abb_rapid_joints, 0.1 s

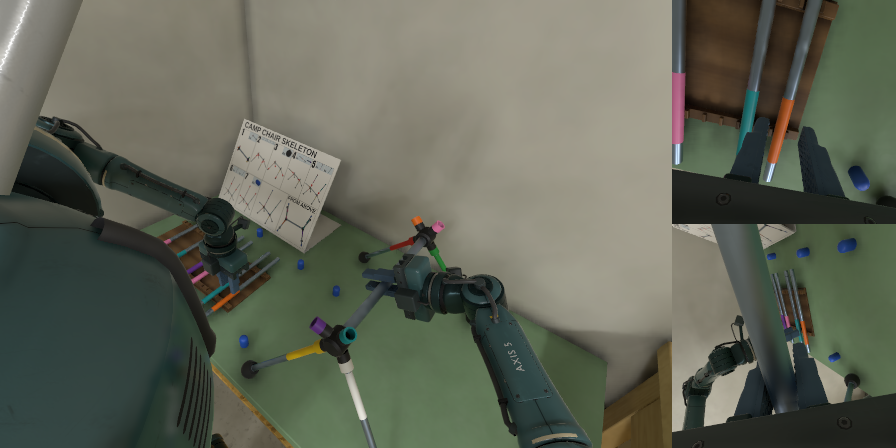R joints 59 24 -71 74 -57 57 14, 485 52 215, -17 88 -44, 8 -43 -90, 18. L joints 38 75 -74 117 61 -66 -120, 315 340 63, 1 1 -100, 22 -97 0, 29. Torso joints 443. Base. Camera 121 -186 677, 57 55 -61, 74 -67 8
T_ROB_R: MoveAbsJ [58.8,23.6,-71.4,73.7,-57.4,57.2,13.8], vmax, fine, tool0;
T_ROB_R: g_MoveTo 18.3;
T_ROB_L: MoveAbsJ [38.2,74.7,-74.4,117.0,60.6,-65.9,-120.3], vmax, fine, tool0;
T_ROB_L: g_MoveTo 28.9;
Set_torso [442.9];
Set_base [0.0,0.0,0.0];

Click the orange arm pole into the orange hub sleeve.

T_ROB_R: MoveAbsJ [58.1,23.4,-71.5,73.0,-57.5,57.2,12.9], vmax, fine, tool0;
T_ROB_R: g_MoveTo 0.2;
T_ROB_L: MoveAbsJ [36.3,71.9,-75.6,113.1,58.5,-63.7,-120.9], vmax, fine, tool0;
Set_base [-0.1,0.0,0.0];
